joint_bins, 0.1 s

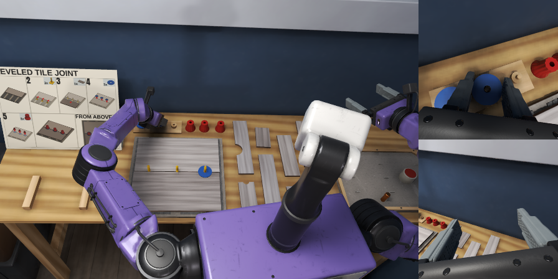R joints 147 122 77 144 61 76 -17, 416 -375 392, 94 16 -29, 22 -95 21, 94. L joints 95 33 58 62 116 37 -35, 721 205 45, 47 -37 -80, -62 -78 0, 47. Torso joints 732. Base. Camera -183 236 1048, 60 -16 -78, -19 -98 6

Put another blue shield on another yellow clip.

128 128 128 128 128 128 128 255 145 136 116 154 116 121 153 116 128 128 128 128
